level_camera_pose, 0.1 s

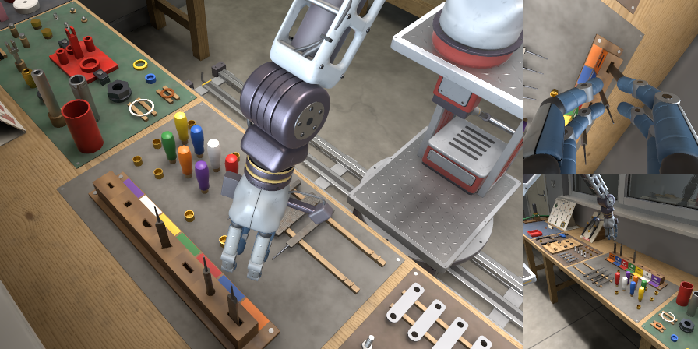R -19 592 323, -18 95 -25, -26 -29 -92, 16, tips 18 -16 147, 18 16 147, -18 16 147, -18 -16 147. Camera 786, 0 78 63, 100 0 0
R495648331482595475474471408016t500500500i500500500m500500500r500500500

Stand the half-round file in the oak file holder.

R491647328492599489445487418018t500499500i500502500m500501500r500499500
